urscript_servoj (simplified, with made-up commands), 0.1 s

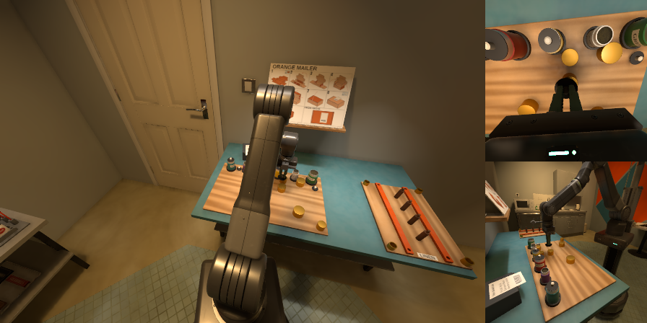R joints 19 56 72 0 52 -3, 588 -249 867, -1 1 -100, -28 -96 0, 10. Torso joints 489. Base. Camera -83 -5 1540, 76 -3 -65, -4 -100 0
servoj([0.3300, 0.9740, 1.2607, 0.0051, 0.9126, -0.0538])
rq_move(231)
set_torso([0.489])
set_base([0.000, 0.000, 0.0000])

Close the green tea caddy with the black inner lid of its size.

servoj([0.4038, 1.0197, 1.1344, 0.0006, 0.9910, -0.1241])
rq_move(254)
set_base([0.000, 0.000, 0.0003])
